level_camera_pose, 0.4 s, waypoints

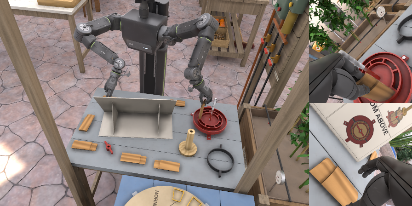R -250 1018 1137, -32 95 6, -18 0 -98, 64, tips 13 1 104, 20 78 106, 6 78 105, -9 34 55, -18 33 50. L 312 925 972, -1 100 0, -97 -1 26, 3, tips 12 -29 105, 20 -44 106, 4 -46 105, -9 -36 47, -19 -35 43. Base. Camera 1837, 2 69 72, 100 -3 0
R438754534468595506482500402064t500500500i500500500m500500500r500500500l500500500 L578731493499600500403499526003t500500500i500500500m500500500r500500500l500500500 B500500500

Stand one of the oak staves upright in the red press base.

R438754534468595506482501402064 L578732493500600499405500530000t504477490i498508496m500507497
